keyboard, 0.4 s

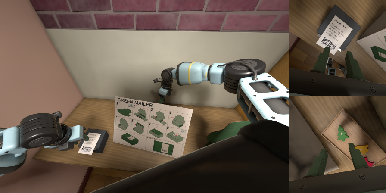R 125 487 491, -8 99 -9, 50 12 86, 47. L -293 446 198, -2 96 29, 95 -7 30, 36. Base. Camera 633, 0 67 75, 100 0 0

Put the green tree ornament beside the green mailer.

R> f67 s1 j1
